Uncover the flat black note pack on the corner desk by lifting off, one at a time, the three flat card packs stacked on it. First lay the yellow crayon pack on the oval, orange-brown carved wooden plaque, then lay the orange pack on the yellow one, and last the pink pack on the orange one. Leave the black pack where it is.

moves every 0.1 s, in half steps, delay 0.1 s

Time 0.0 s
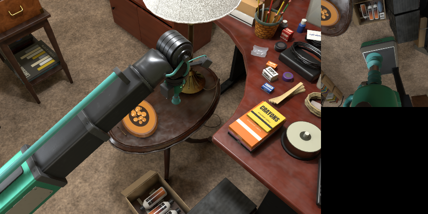C553 R501664378500600500567500425040e482624365

hold
R520506505
R549518511
R579530519
R593534523
R599534526
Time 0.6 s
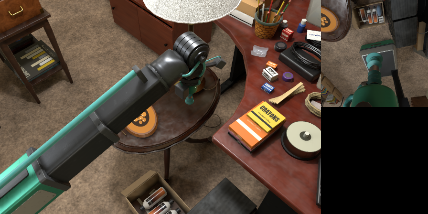C553 R513668381500600500567500425040e491627367

R605538524
R605538524
R601536524
R603538524
R603538524
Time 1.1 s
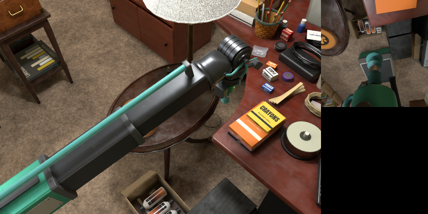C553 R541678388500600500567500425040e517635375

R601542524
R597546524
R593552523
R589560521
R577560518
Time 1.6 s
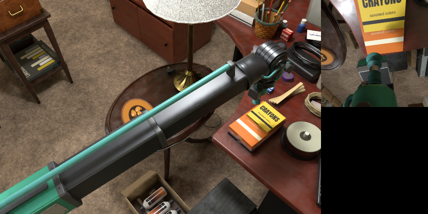C553 R567691395500600500566500425040e543645382

R559554513
R537536510
hold
hold
R498498498
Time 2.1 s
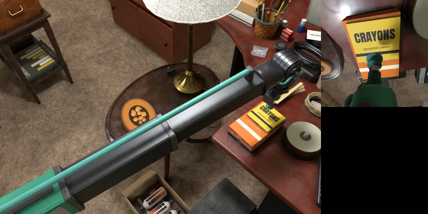C553 R578700398500600500567500425040e556655386

R500500500
R500506500
R500530498
R500552496500500500460
R500556496
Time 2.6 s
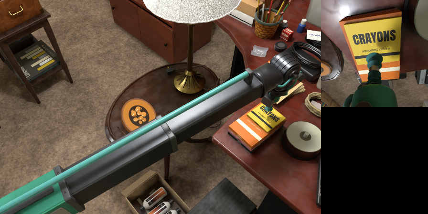C553 R578705397500600500567500425040e556657385

R498544498
R498530500
R500518500
R500508500
R500508500
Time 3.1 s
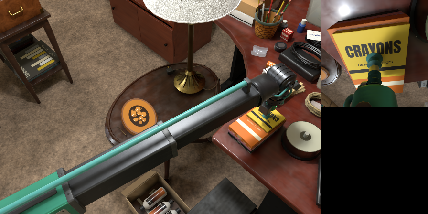C553 R578713397500600500567500425000e556666385

hold
R500504500
R500488500
R500466500
R500442500
R500438500
R500460500
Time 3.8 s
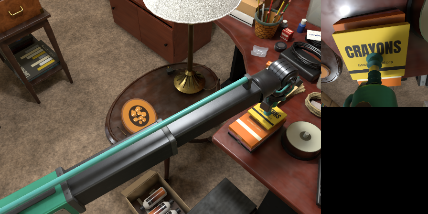C553 R578707397500600500567500425000e556660385

hold
hold
hold
R471498512
R438498525
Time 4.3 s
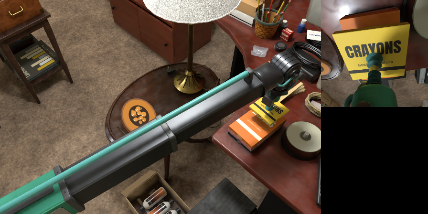C553 R577702397500600500566500425000e556656385

R412496533
R404496535
R400498538
R400500538
R398502540
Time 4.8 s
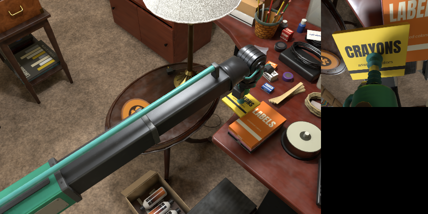C553 R553701406500600500567500425000e535656391

R400506538
R402514538
R402520540
R406526541
R408530541
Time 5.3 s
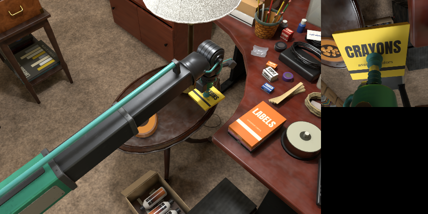C553 R526705417500600500566500425000e509658400

R408538541
R410542539
R414546539
R416550539
R416552539
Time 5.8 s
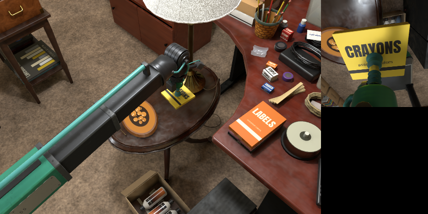C553 R501716427500600500567500425000e486668408

R414554539
R414554541
R418552539
R416554539
R418556537
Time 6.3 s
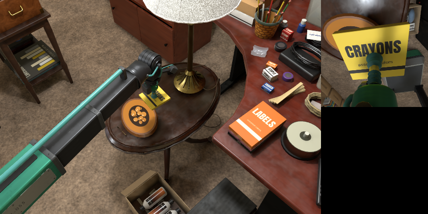C553 R478731438500600500567500425000e465681417

R426566534
R436576528
R453586523
R463592518
R479582509
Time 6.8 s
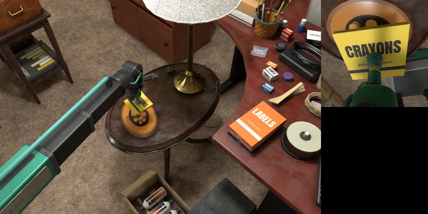C553 R461751445500600500567500425000e449698424

R490564503
R498536502
hold
hold
hold
R500522500
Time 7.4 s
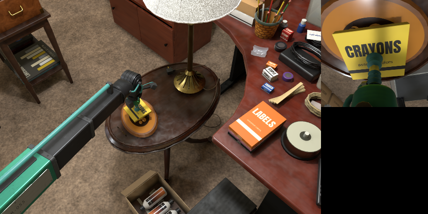C553 R459763446500600500566500425000e446710425

R500542502
R500544504
R502534502
R500524500
R500516500500500500530
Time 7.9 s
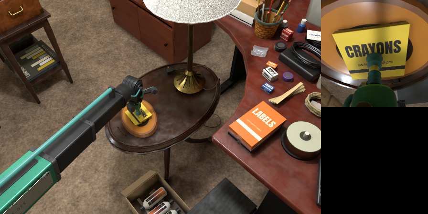C553 R459772447500600500566500425000e447717426

R500508500
hold
hold
hold
hold
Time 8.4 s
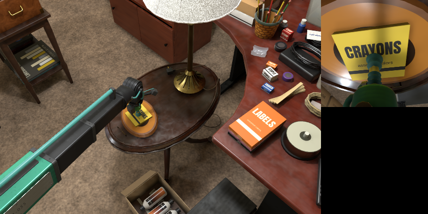C553 R459773447500600500567500425040e447719426

R500496500
R500486500
R502462498
R506434496
R519412489
R529404484
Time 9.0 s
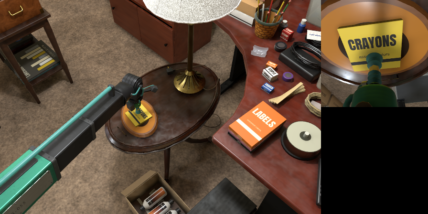C553 R459765446500600500566500425040e447712425

R543408476
R556416471
R568422464
R572432460
R577436458
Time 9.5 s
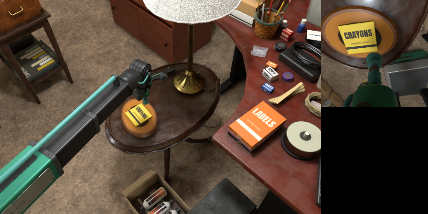C553 R472742440500600500567500425040e458692419

R579438456
R579436456
R579438458
R579438458
R579440458
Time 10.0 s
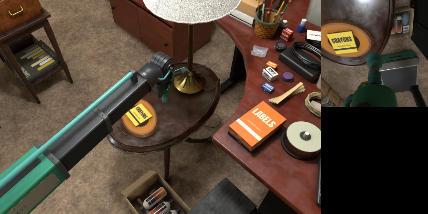C553 R493725429500600500567500425040e477677410

R579442456
R583448457
R587454457
R591458455
R591466455
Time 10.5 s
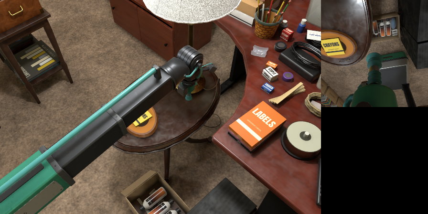C553 R515710417500600500567500425040e497663400

R593472453
R595480455
R599486454
R597494455
R597498457
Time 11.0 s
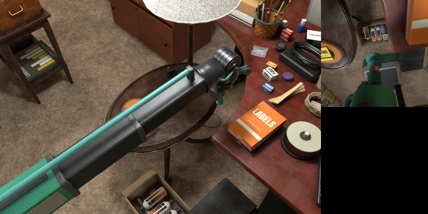C553 R541703405500600500567500425040e521657391

R597500457
R593502457
R578502464
R562502471
R533502484
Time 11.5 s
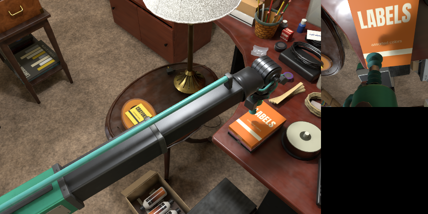C553 R566703394500600500566500425040e544657382

hold
R500500500
hold
R500504500
R500526502
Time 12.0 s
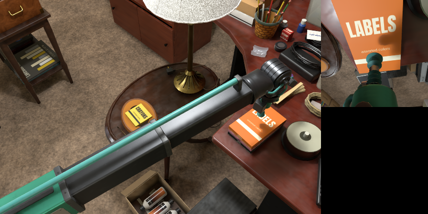C553 R570703392500600500567500425040e548657380

R500550502500500500460
R500556500
R500546500
R500532500
R500520500
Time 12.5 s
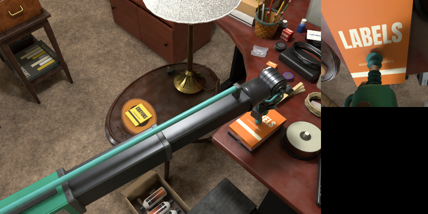C553 R570714392500600500567500425000e548667380

R500508500
R500508500
hold
R500506500
R500490500
R500470500
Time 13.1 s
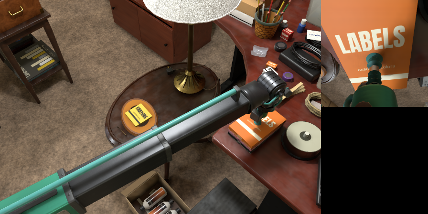C553 R570716392500600500567500425000e548669380

R498444500
R498436500
R500458500
R500484500
hold
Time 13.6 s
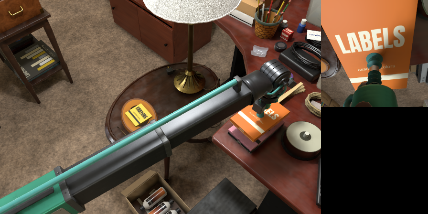C553 R570704392500600500567500425000e548658380

hold
R471500514
R438498529
R414496539
R403498543
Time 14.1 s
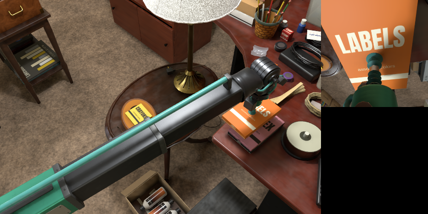C553 R561704396500600500567500425000e542658383

R399500546
R399500544
R399504546
R399508548
R401514548
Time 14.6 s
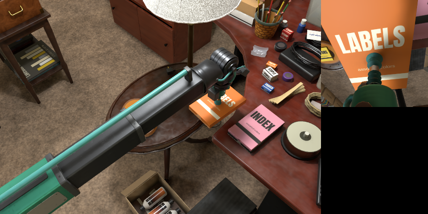C553 R534704408500600500566500425000e517659392

R403520549
R405526547
R405532549
R407536547
R411540547
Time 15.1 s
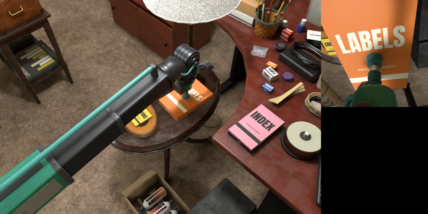C553 R508711421500600500566500425000e492664403

R413544547
R411548549
R411548549
R415548547
R413550547
